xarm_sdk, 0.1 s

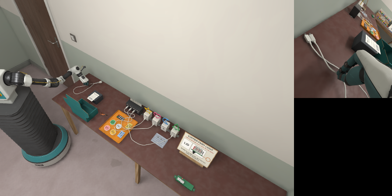R 427 -585 41, 3 -2 -100, -58 -82 0, 0, tips 14 38 125, 23 43 123, 6 48 126, -10 42 56, -22 42 51. Base. Camera -1110 -1246 1617, 65 -3 -76, 1 -100 4
arm.set_servo_cartesian([427.4, -585.1, 41.2, 179.9, -2.0, -35.2])
arm.set_gripper_position(0)
arm.move_thumb(14.2, 37.7, 125.4)
arm.move_index(22.6, 42.8, 123.0)
arm.move_middle(6.5, 47.9, 126.0)
arm.move_ring(-10.3, 41.9, 56.1)
arm.move_little(-21.7, 41.7, 50.7)
base.move(0.0, 0.0, 0.0)

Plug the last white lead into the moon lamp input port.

arm.set_servo_cartesian([426.9, -581.2, 67.2, 180.0, -1.9, -35.2])
arm.move_thumb(16.5, 53.6, 120.1)
arm.move_index(21.8, 40.7, 122.8)
arm.move_middle(5.5, 41.3, 122.7)
arm.move_ring(-10.0, 43.2, 55.7)
arm.move_little(-21.3, 41.7, 50.5)
